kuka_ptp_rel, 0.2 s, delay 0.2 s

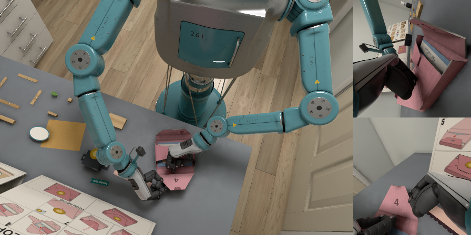R joints 72 26 -92 58 133 -29 2, 587 -47 846, -29 74 -60, 96 23 -18, 0, tips 21 44 80, 17 50 125, 6 44 74. L joints 79 21 -112 96 -5 -35 51, 523 -28 834, 61 -4 -79, -23 95 -22, 0, tips 21 -44 80, 17 -49 125, 6 -43 75. Torso joints 309. Base. Camera 718 -29 1733, -40 -3 -92, -19 98 5

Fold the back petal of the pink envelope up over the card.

R: PTP_REL {A1 -0.06, A2 0.15, A3 0.08, A4 0.10, A5 0.01, A6 -0.04, A7 -0.08}
L: PTP_REL {A1 0.01, A2 -0.03, A3 -0.01, A4 0.03, A5 0.02, A6 -0.06, A7 -0.01}
L: SET_index({index_x -0.1, index_y 2.8, index_z -0.8})
